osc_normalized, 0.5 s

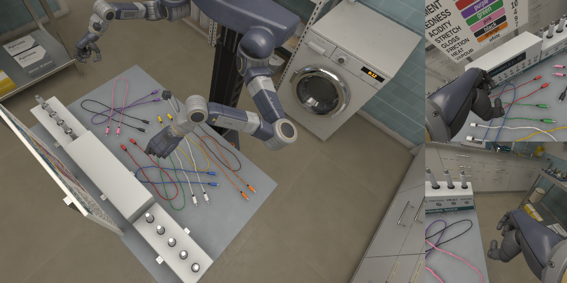R 440 -401 126, 24 34 -91, 82 -58 0, 16, tips 17 25 107, 17 68 108, 6 43 74, -10 40 66, -21 39 60. L 525 171 197, -2 -25 -97, -100 6 0, 15, tips 17 -25 106, 17 -67 108, 6 -44 74, -10 -40 66, -21 -39 60. Base. Camera 732 521 982, -41 -26 -88, -67 73 10

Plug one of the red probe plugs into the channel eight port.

[0.000, 0.000, 0.000, 0.000, 0.000, 0.000, 0.70, -0.001, 0.008, 0.002, -0.003, 0.018, 0.004, 0.000, 0.000, 0.000, 0.000, 0.000, 0.000, 0.000, 0.000, 0.000, 0.224, -0.520, -0.433, -0.151, 0.006, -0.025, 0.70, 0.006, -0.004, 0.000, -0.003, -0.024, 0.004, 0.000, 0.000, 0.000, 0.000, 0.000, 0.000, 0.001, 0.000, 0.009, 0.000, 0.000, 0.000]
